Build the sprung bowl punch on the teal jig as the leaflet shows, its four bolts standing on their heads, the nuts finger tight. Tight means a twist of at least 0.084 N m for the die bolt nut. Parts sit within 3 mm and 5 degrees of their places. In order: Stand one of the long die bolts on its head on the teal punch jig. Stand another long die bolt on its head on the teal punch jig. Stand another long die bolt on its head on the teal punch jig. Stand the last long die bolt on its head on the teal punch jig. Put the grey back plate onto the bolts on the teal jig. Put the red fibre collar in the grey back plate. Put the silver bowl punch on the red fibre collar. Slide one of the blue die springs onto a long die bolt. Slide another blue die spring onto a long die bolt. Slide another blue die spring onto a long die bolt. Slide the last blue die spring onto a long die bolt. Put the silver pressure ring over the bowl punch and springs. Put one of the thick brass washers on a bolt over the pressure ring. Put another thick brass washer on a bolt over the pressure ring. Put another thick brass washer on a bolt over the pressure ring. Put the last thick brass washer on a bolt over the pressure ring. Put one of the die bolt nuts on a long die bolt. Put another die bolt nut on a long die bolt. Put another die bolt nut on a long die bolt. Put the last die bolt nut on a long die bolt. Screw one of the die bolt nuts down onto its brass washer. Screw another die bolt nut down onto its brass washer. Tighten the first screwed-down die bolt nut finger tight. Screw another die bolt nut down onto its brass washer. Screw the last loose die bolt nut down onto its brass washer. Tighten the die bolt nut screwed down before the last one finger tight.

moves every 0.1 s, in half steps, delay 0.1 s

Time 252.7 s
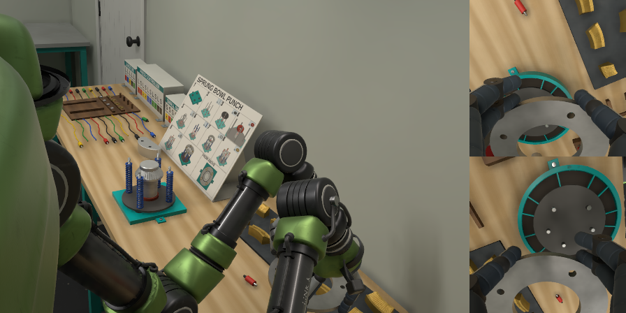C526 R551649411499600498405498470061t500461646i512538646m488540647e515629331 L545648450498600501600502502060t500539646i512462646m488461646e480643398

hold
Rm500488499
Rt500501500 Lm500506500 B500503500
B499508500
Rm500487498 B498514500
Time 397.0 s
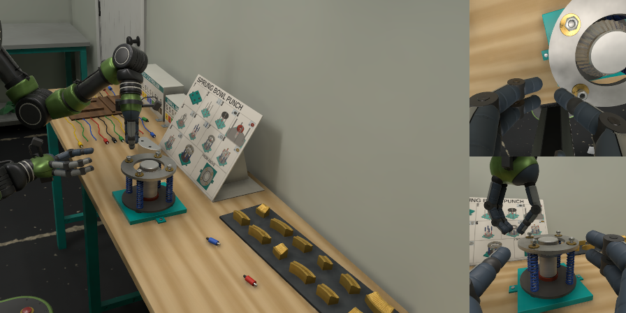C526 R411655548595483524523491403086t500448646i512551646m488551647e365628439 L437652579499600508525507403015t500517645i512485646m488485646e361642599

L495528625493454497500
L495534623493454497500
L496538618493456497500
L493542613496458499500
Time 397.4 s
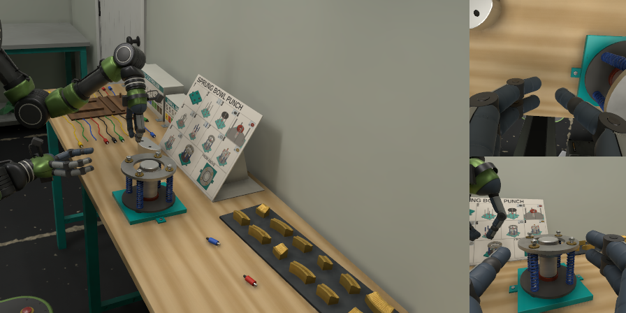C526 R411655548595483524523491403086t500448646i512551646m488551647e365628439 L436658600499600503550503414016t500517646i512484647m488484646e354646608

L495538598496464499500
L495532576498472498500
L496520547498482498500
L496510523
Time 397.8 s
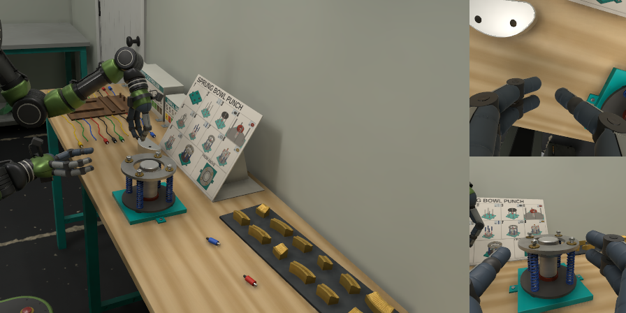C526 R411655548595483524523491403086t500448646i512551646m488551647e365628439 L436664614499600500565501424016t500517646i512484647m488484646e350648612

L497502509
hold
hold
R496496503 L498496500
R496488503e498490500 L498488500e500490500
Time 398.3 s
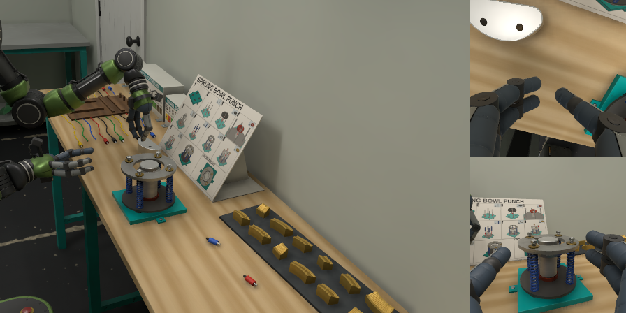C526 R411654548595483524523491403086t500448646i512551646m488551647e365628439 L436664615500600500566501425016t500517646i512484647m488484646e350648613

R496476501e498478500 L498476500e500478500
R498464500e498462500 L498462500e498464498
R496452501e500452500 L496452501e500454500
R496440501e500446498 L496440501e502448500
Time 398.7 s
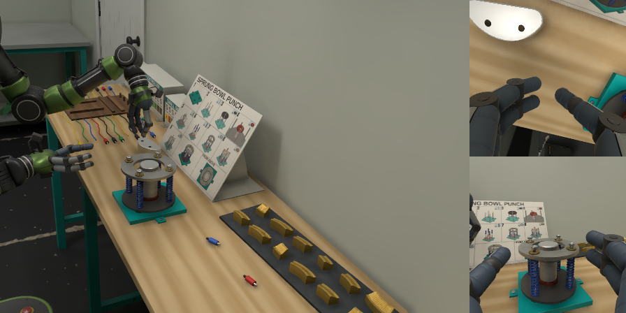C526 R411649548595483524523491403086t500448646i512551646m488551647e365623439 L436659615500600500566500425016t500517646i512484647m488484646e350643613

R496434501e499444496 L496436501e504446501
R496438501e498446498 L498438500e504446499
R496444501e498448500 L498444500e500448500
R496448501e498448500 L498446500e500448500
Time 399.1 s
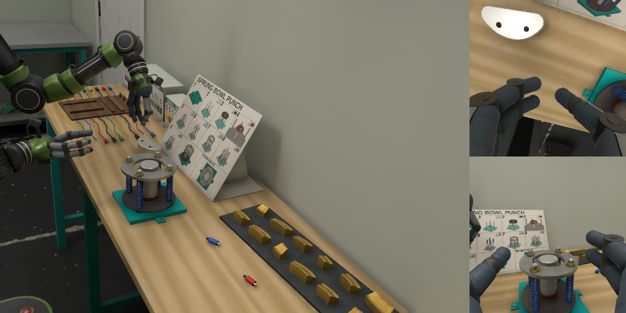C526 R411639548595483524523491403086t500448646i512551646m488551647e365614438 L436648615500600500566500425016t500517646i512484647m488484646e350634613

R496450501e498448500 L498450500e498448500
R496448501e498448500 L496448501e498448500
R496446501e498448500 L496446501e498448500
R496444501e498448500 L496444501e500448500
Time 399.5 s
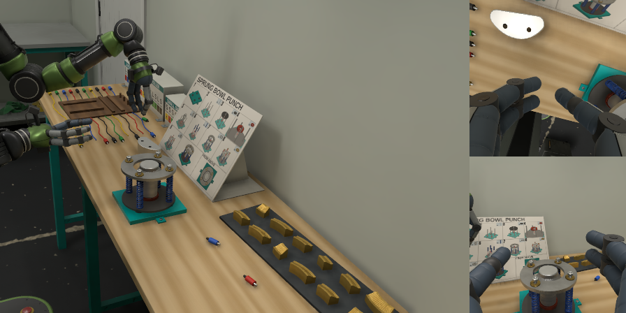C526 R411630548595483524523491403086t500448646i512551646m488551647e365605438 L436639615500600500566500425016t500517646i512484647m488484646e350625613

R496446501e498448500 L498446500e500448500
R496448501e498448500 L498448500e500448500
R496448501e498448500 L498448500e498448500
R496446501e498448500 L496446501e500448500
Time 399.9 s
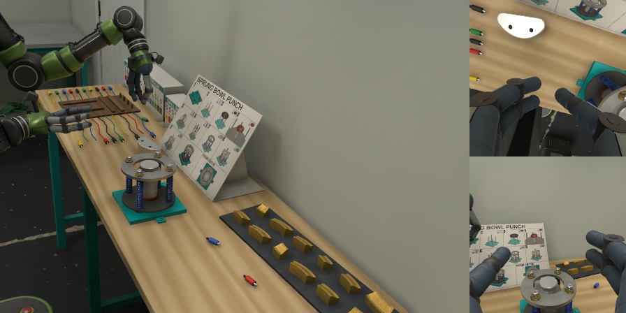C526 R411621548595483524523491403086t500448646i512551646m488551647e365596438 L436630615500600500566500425016t500517646i512484647m488484646e350616613

R496448501e498448500 L496448501e498448500
R496446501e498448500 L496446501e500448500
R496448501e498448500 L498448500e500448500
R496446501e498448500 L498446500e500448500
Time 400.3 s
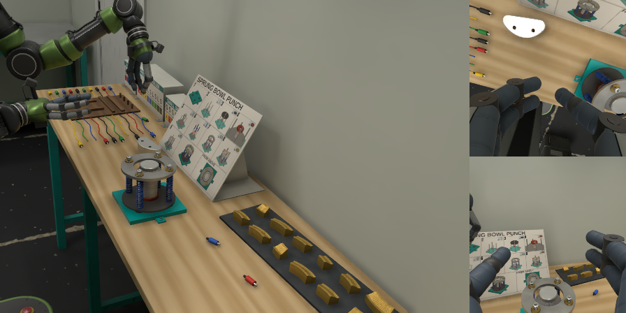C526 R411612548595483524523491403086t500448646i512551646m488551647e365587438 L436621615500600500566500425016t500517646i512484647m488484646e350607613

R496452501e498450502 L498452500e498448498
R496460501e499454504 L496460501e494452499
R496474501e499468504 L496474501e494466499
hold
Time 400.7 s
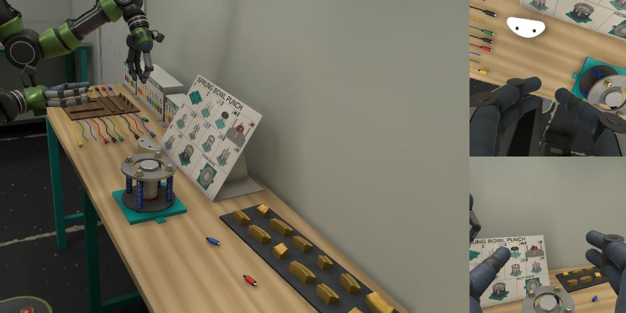C526 R411605548595483524523491403086t500448646i512551646m488551647e365579439 L436615615500600500566500425016t500517646i512484647m488484646e350599612

hold
hold
hold
B498495500
B493485500
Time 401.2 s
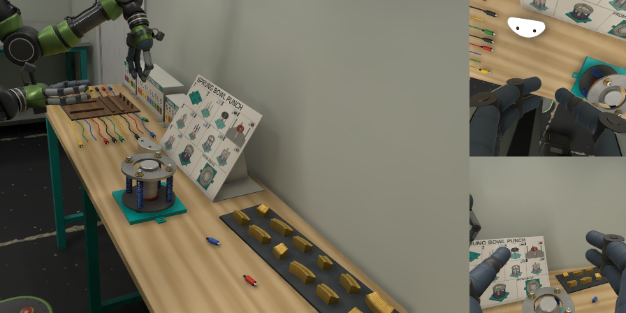C526 R412605548595483524523491403086t500448646i512551646m488551647e365578438 L436614615500600500566500425016t500517646i512484647m488484646e350598612

B487472500
B482461499
B478452499
L502496486502500500500 B476446499
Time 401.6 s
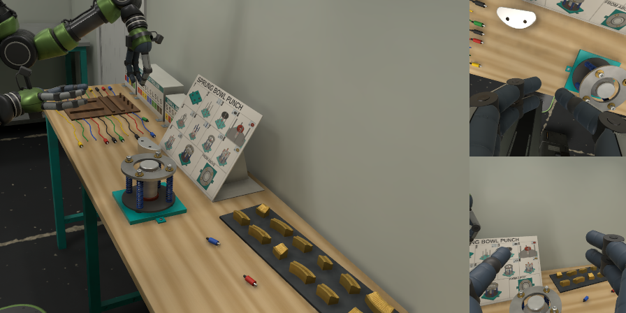C526 R413604532596483524523490403086t500448646i512551646m488551647e367578422 L437614599500600500566500425016t500517646i512484647m488484646e351598596

B475443499
B475444499
B476449500
L495500509 B480456500
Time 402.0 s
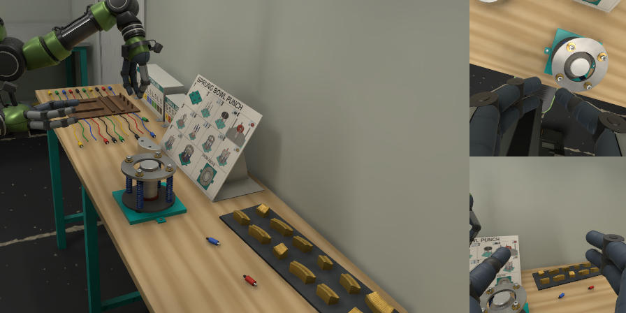C526 R415605505596483524522491403086t500448646i512551646m488551647e368578397 L440614571500600501566501425016t500517646i512484647m488484646e354598570

B484465499
B489476499
B495489500
hold
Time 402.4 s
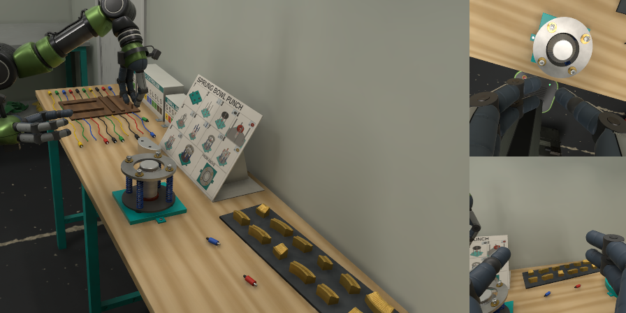C526 R416604493596483524522491403086t500448646i512551646m488551647e370579385 L441614559500600501566501425016t500517646i512484647m488484646e354598559

hold
hold
hold
hold
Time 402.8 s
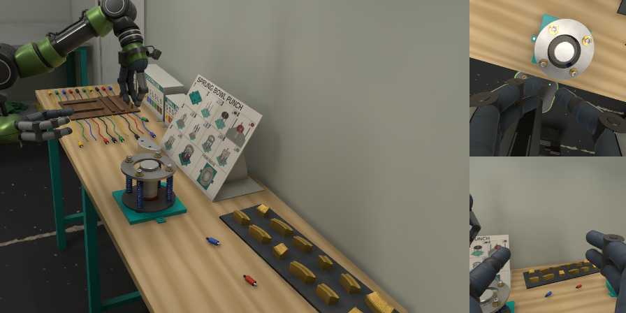C526 R416604496596483524522490403086t500448646i512551646m488551647e369578385 L441614562500600500566500425016t500517646i512484647m488484646e354598559

hold
hold
hold
hold
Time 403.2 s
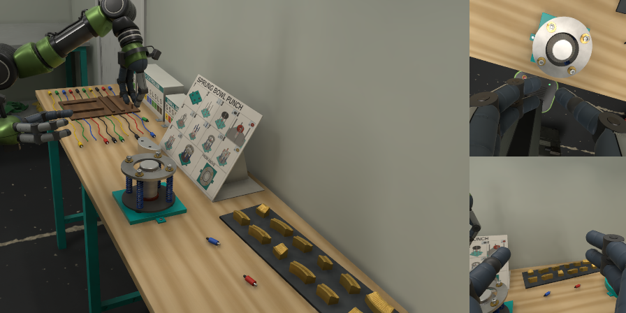C526 R416605493596483524522491403086t500448646i512551646m488551647e369578385 L441614560500600501566501425016t500517646i512484647m488484646e354598559

hold
hold
hold
L505502505500494500500
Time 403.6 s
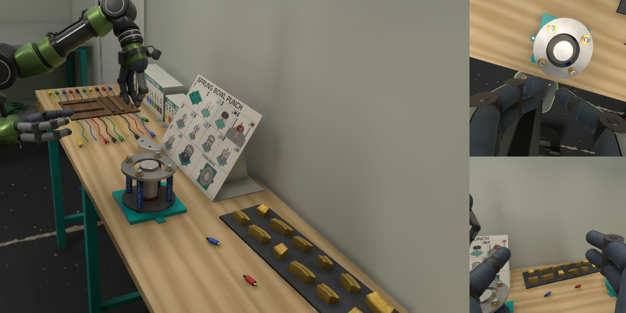C526 R416604494596483524522491403086t500448646i512551646m488551647e370578385 L441614561500600500566500425016t500517646i512484647m488484646e354598559

L517510515500484500500
L531530529500474500500
L539552538500466500500
L542578542500464498500
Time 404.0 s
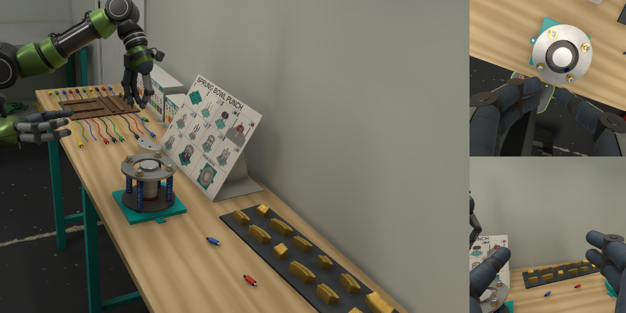C526 R416604494596483524522491403086t500448646i512551646m488551647e369578385 L446618564499600500575501433016t500517646i512484647m488484646e356597560

L541596540500464498500
L536608534500468498500
L531612529502472498500
L527610526502476498500
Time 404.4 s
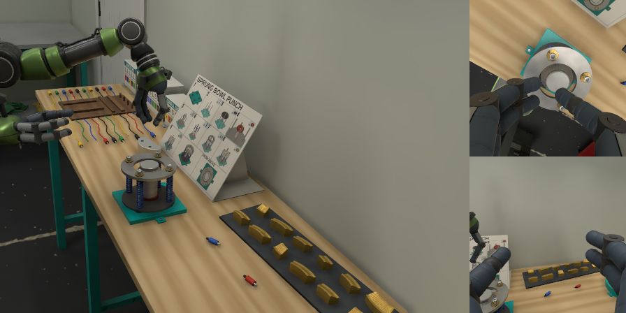C526 R416604494596483524522491403086t500448646i512551646m488551647e370578385 L453636570499600500586500449016t500517646i512484647m488484646e356597560

L522604521502480498500
L513584514500486498500
L505562507
L501534504
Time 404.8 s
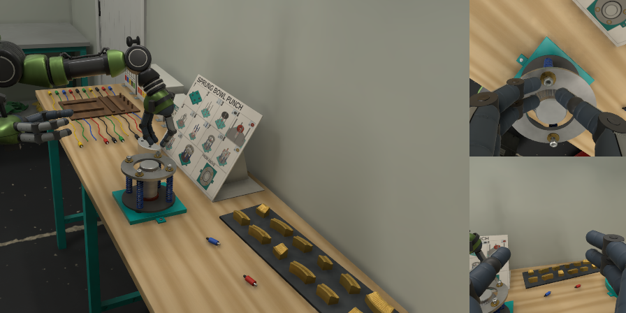C526 R416604494596483524522491403086t500448646i512551646m488551647e370578385 L456651573500600500591500458016t500517646i512484647m488484646e356597561

hold
L496502501502500500500
L496500501
hold
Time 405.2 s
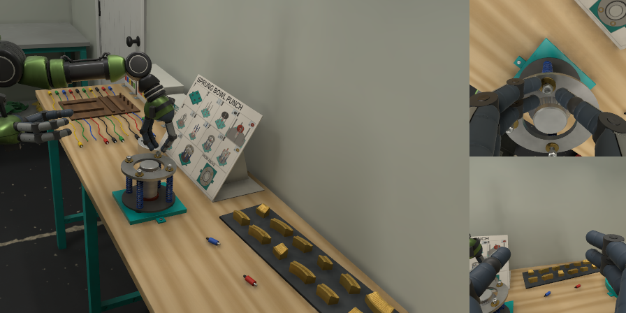C526 R416604494596483524522491403086t500448646i512551646m488551647e370578385 L456653573500600500591500458016t500517646i512484647m488484646e356597561

hold
L512502498500458500500
L526506496500420500500
L525510490500452498500
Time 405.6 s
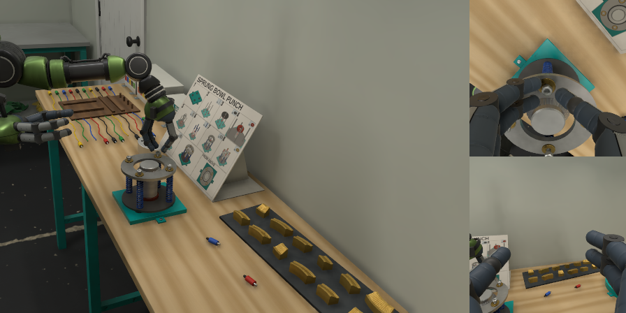C526 R416604494596483524522491403086t500448646i512551646m488551647e370578385 L458654573499600500597501476016t500517646i512484647m488484646e357597559

L514512485500528498500
L497510482500596498500
L489508484500630500500
L485506484498642498500m500500501
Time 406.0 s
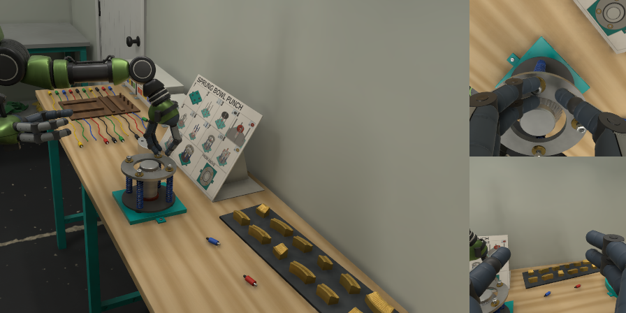C526 R416604494596483524522491403086t500448646i512551646m488551647e369578385 L459655571499600501585502447016t500517646i512483647m488485645e361594561

L483506487498644498500i500502500
L480504489496644499500m500498502
L479504494496644501500
L477500498496646501500m500496502
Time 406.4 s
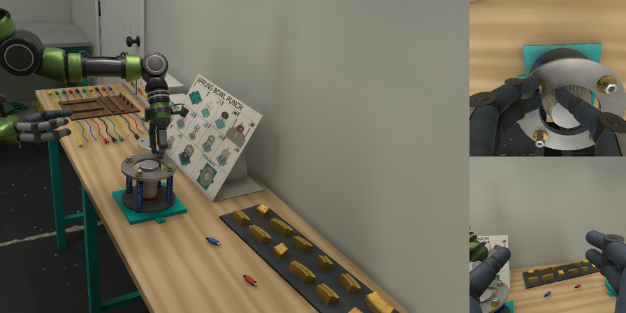C526 R416604494596483524522491403086t500448646i512551646m488551647e369578385 L457655569500600502517502402015t500517646i512482647m488487646e371587565

L476496500496642503500i500503499m500496502
L484490499496578503500i500503499m500495502
L497488494496488501500m500495502
L507488495498410500500i500503499
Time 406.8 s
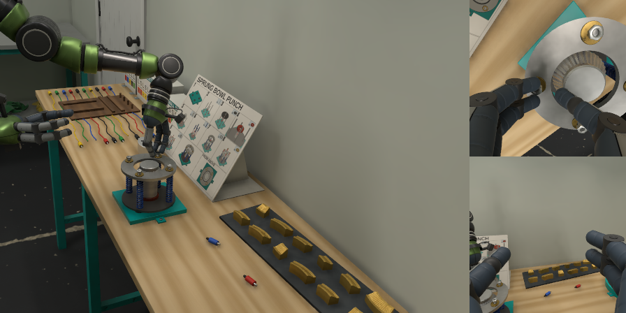C526 R416605494596483524522491403086t500448646i512551646m488551647e370578385 L455654569500600501467501406017t500517646i512484647m488483647e378580566

L512490498498372500500
L513494502498360498500i500501500
L513496504498358498500i500499501m500502500
L514498508500358498500m500503499
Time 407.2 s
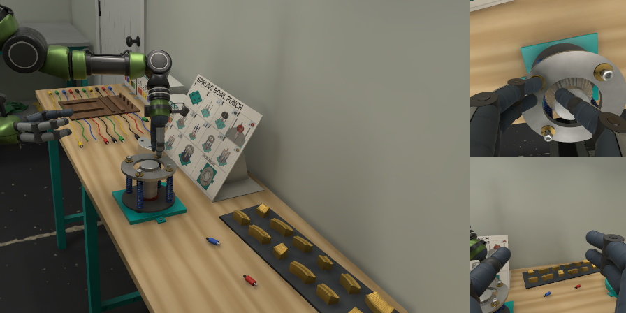C526 R416604494596483524522491403086t500448646i512551646m488551647e370578385 L458654569499600501543501410017t500517646i512485646m488481648e367590564

L514498512500358498500
L511502514500360498500
L507506517500362498500
L502510510500420498500
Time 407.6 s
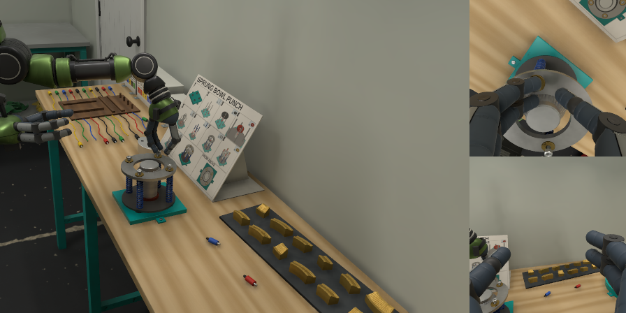C526 R416604494596483524522491403086t500448646i512551646m488551647e370578385 L460654571499600500596501471016t500517646i512484647m488484647e359596560

L498512498502506498500
L492514489502584500500i500499500
L487514486500624500500
L485512484498640500500
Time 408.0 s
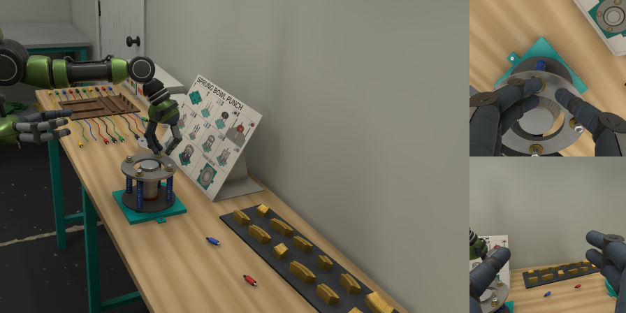C526 R416604494596483524522491403086t500448646i512551646m488551647e369578385 L459655571499600501587501450015t500517646i512486645m488484647e361595561

L482510487498646500500i500497502
L480510489496646501500i500496503
L478510492496646501500i500495503
L477506496494646501500i500495504
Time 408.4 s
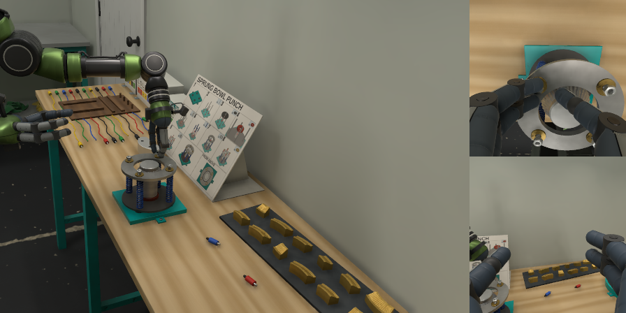C526 R416604494596483524522491403086t500448646i512551646m488551647e369578385 L457655569500600502522502402015t500517646i512487644m488484647e370587565

L473502498496646503500i500494504
L479496497494596503500
L491494495496506503500i500494504
L503494495496424503500i500495503
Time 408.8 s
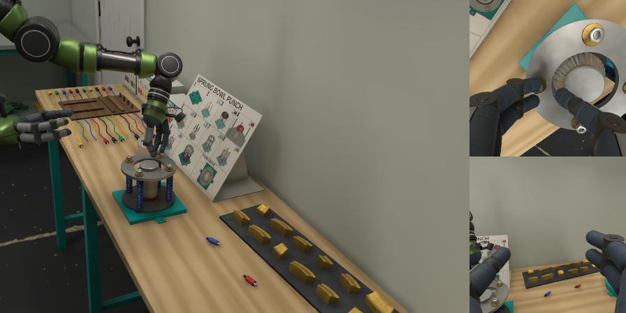C526 R416605494596483524522491403086t500448646i512551646m488551647e369578385 L455654569501600501466502406016t500517646i512484647m488484647e378580566

L510494496498378500500
L512496498496362501500i500499500m500501499
L513496502498358498500i500503498
L514496508498358498500
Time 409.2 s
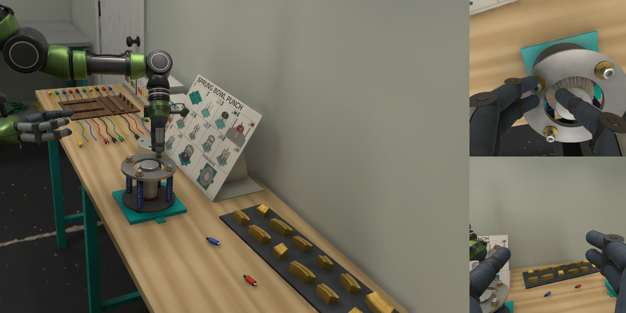C526 R416604494596483524522491403086t500448646i512551646m488551647e370578385 L458654569499600501539501408017t500517646i512481648m488484646e367590564

L514498510500358498500i500503498
L511500514500360498500
L509506515500362498500
L504508511499404496500
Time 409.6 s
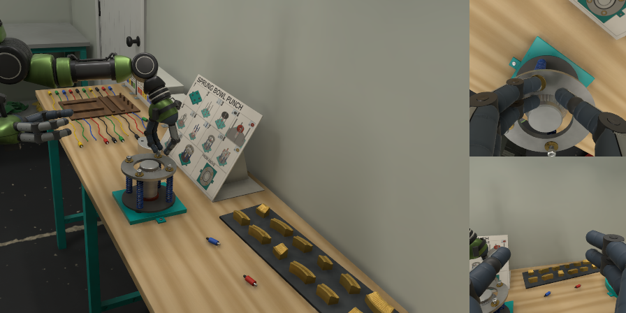C526 R416604494596483524522491403086t500448646i512551646m488551647e370578385 L460654571498600500594502467016t500517646i512484646m488484646e359596560

L500512500499488496500
L492514491500570498500
L487512486500620500500i500499501
L485512484500638500500
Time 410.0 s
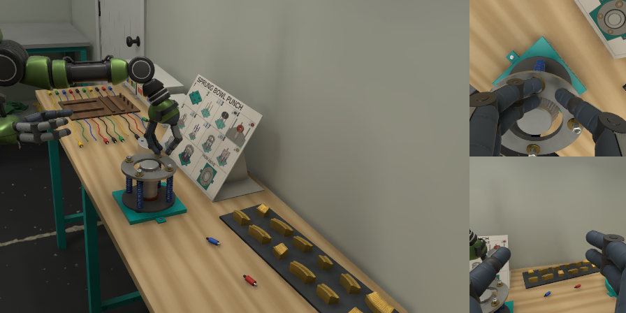C526 R416604494596483524522491403086t500448646i512551646m488551647e369578385 L459655571499600501589501454015t500517646i512486644m488484646e360595561

L483510485498644500500i500497503
L482510487498646500500i500496503
L478508492496646501500i500495504
L477506494496646503500
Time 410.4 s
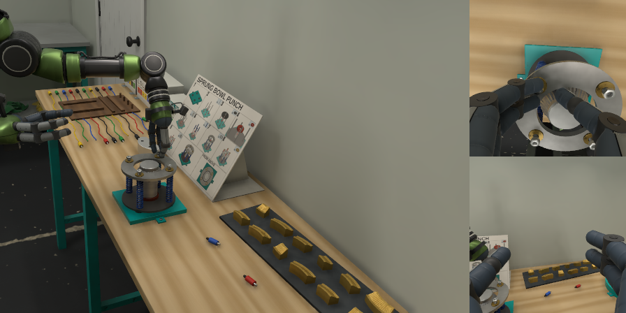C526 R416604494596483524522491403086t500448646i512551646m488551647e369578385 L457655569501600502526502403014t500517646i512487645m488484646e369588564

L473502498496646503500i500494504
L477498498494612503500i500494504
L489494496494526503500i500494504
L503488495496438503500i500498501
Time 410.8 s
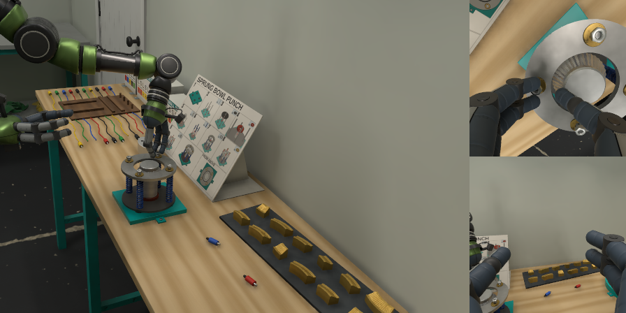C526 R416605494596483524522491403086t500448646i512551646m488551647e369578385 L455655569501600501463501407017t500517646i512482648m488484646e378580566

L511490496498382500500
L514492500498364500500i500501499m500500501
L513494504498358498500i500502498
L514496508498358498500i500503498
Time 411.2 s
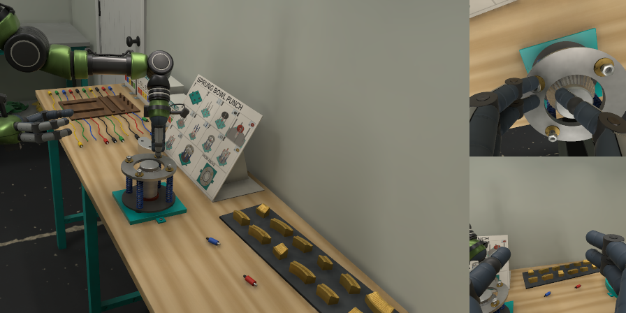C526 R416604494596483524522491403086t500448646i512551646m488551647e370578385 L457654569499600501535501406017t500517646i512482648m488484647e368589564

L514498510500358498500
L513500514500358498500
L509504515502360498500m500500499
L506508513501390496500
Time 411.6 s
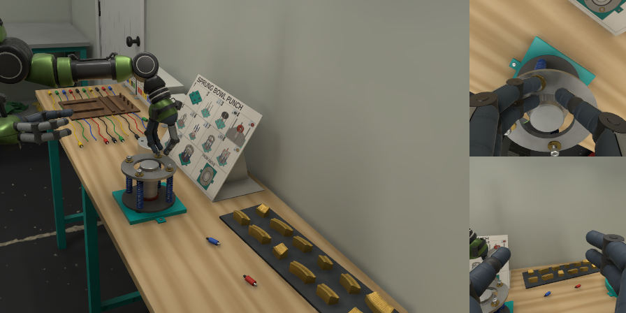C526 R416604494596483524522491403086t500448646i512551646m488551647e370578385 L460654571499600500593501463016t500517646i512484646m488484647e359595560

L500512502502470498500
L495514493500554498500
L488514488500612500500
L485512486500636500500i500498502
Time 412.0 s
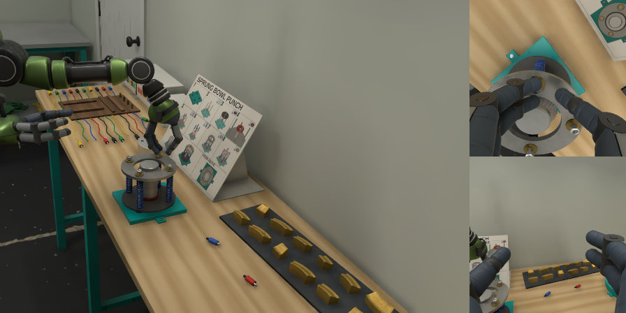C526 R416604494596483524522491403086t500448646i512551646m488551647e369578385 L460655571500600501591501458015t500517646i512486644m488484646e360595560

L483510487498644500500
L482510487498646500500i500496503
L480508489496648501500i500495504
L477508494496646503500
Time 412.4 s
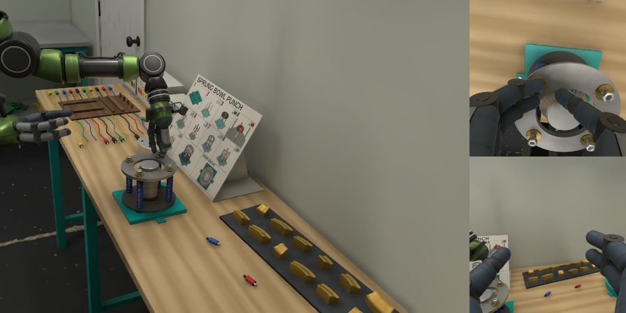C526 R416604494596483524522491403086t500448646i512551646m488551647e369578385 L457655569501600502530502405014t500517646i512487644m488484646e369589564

L475504498496646503500i500494504
L474500500496636503500i500494504
L480500499495596505500i500493504
hold
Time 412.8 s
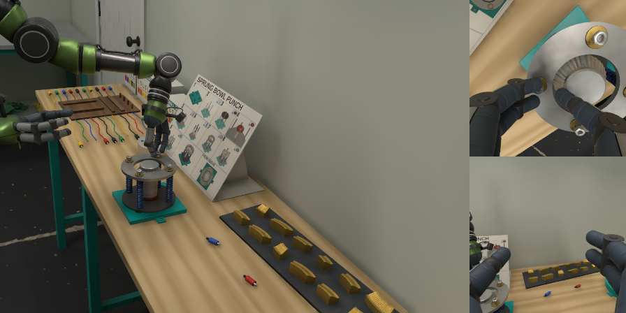C526 R416605494596483524522491403086t500448646i512551646m488551647e369578385 L455654570502600501456502410016t500517646i512485647m488484646e380579566

L489502498i500494503
hold
hold
L494504499498494500500i500496502
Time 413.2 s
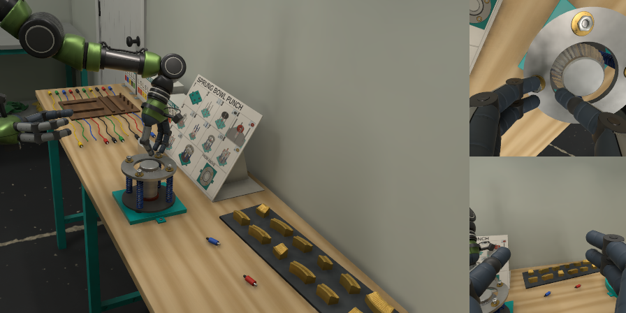C526 R416604494596483524522491403086t500448646i512551646m488551647e370578385 L454654569500600501450501414016t500517646i512483648m488484646e381577566

L501502496498456500500
L507498495498410500500i500497501
L511496496498376500500i500498501
L512496498498362500500
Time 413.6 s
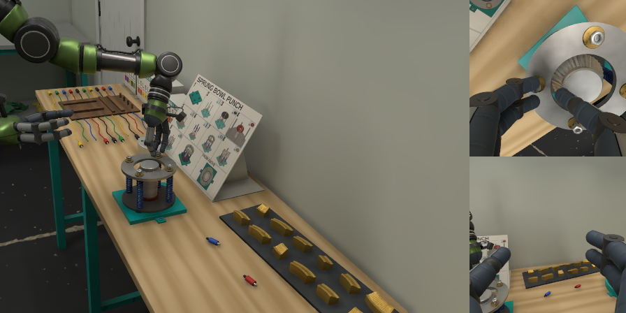C526 R416605494596483524522491403086t500448646i512551646m488551647e370578385 L456654569500600501488501401017t500517646i512483648m488484646e375583565

L513496502498360498500i500499500
L513498504498358498500i500501499
L514498508498358498500i500503498
L512498512498358498500
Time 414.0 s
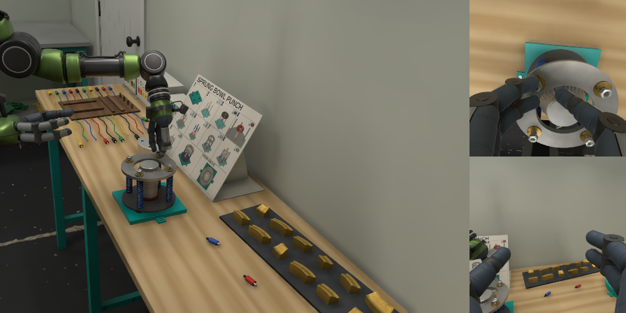C526 R416604494596483524522491403086t500448646i512551646m488551647e370578385 L459654570499600501566501425017t500517646i512483648m488484646e364593562

L509502515500360498500
L507508515501372496500
L503512506501444496500
L497512494500532498500
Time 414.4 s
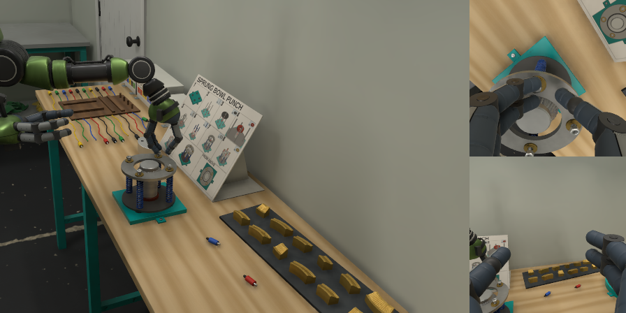C526 R416604494596483524522491403086t500448646i512551646m488551647e370578385 L460654572500600500599500485016t500517646i512484646m488484646e358596559

L490514488500600500500
L485512486500632500500i500499501
L485512484498642500500
L482510487498646500500
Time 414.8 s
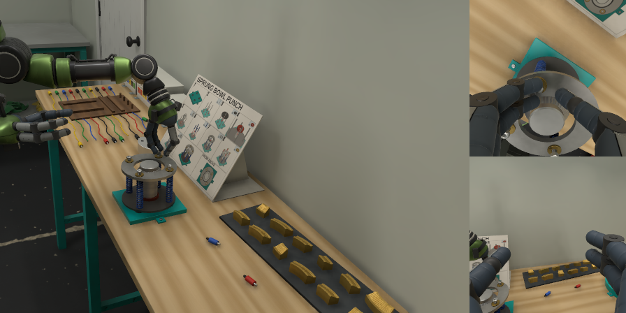C526 R416604494596483524522491403086t500448646i512551646m488551647e369578385 L459655570500600502571501429015t500517646i512486645m488484646e363593562

L480510487496646501500i500496503
L476508492496646501500i500496504
L475504496496646503500i500495504
L474500500497640505500
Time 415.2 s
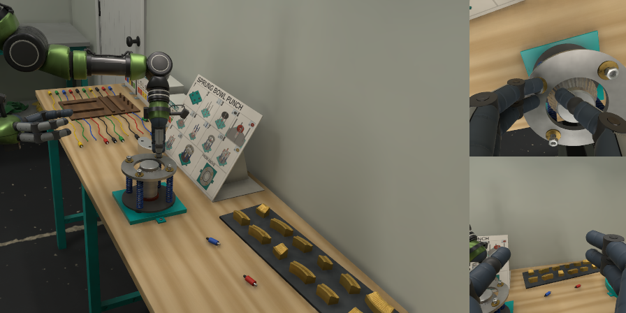C526 R416604494596483524522491403086t500448646i512551646m488551647e369578385 L456655569502600502495502400015t500517646i512486645m488484646e374584565

L483496497495572505500i500494504
L495492495494480503500
L505494493496404501500i500495503
L510496496498370500500
